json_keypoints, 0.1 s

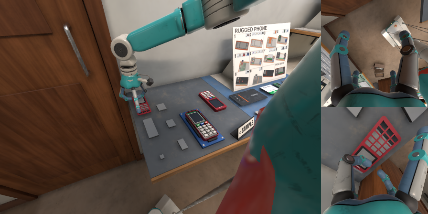R 502 -262 833, -3 2 -100, 43 90 0, 22, tips 0 -17 111, 96 0 109, 0 17 111, -94 0 111. L 452 200 1199, 0 0 -100, 0 -100 0, 126, tips 0 73 123, 73 0 123, 0 -73 123, -73 0 123. Base. Head -45 43. Camera 135 -58 1163, 52 -52 -68, -71 -71 0
{"right": {"points": [505.3, -263.8, 952.7, 492.6, -280.7, 832.8, 510.4, -243.1, 832.8], "thumb": [0.0, -17.5, 111.3], "index": [96.1, 0.0, 108.5], "middle": [0.0, 17.5, 111.0], "ring": [-93.6, 0.0, 110.9]}, "left": {"points": [452.8, 199.8, 1318.6, 452.5, 126.6, 1198.7, 452.5, 272.7, 1198.5], "thumb": [0.0, 72.7, 123.1], "index": [72.8, 0.0, 123.1], "middle": [0.0, -72.8, 123.1], "ring": [-72.8, 0.0, 123.1]}, "base": [0.0, 0.0, 0.000], "head": [-0.784, 0.751]}

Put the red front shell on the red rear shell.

{"right": {"points": [505.8, -262.3, 951.5, 493.3, -279.5, 831.5, 510.5, -241.3, 831.6], "thumb": [0.0, -16.8, 111.3], "index": [96.7, 0.0, 108.2], "middle": [0.0, 17.6, 111.2], "ring": [-96.9, 0.0, 107.6]}, "left": {"points": [452.6, 199.7, 1318.7, 452.3, 126.5, 1198.8, 452.3, 272.6, 1198.6]}, "base": [0.1, 0.0, 0.000]}
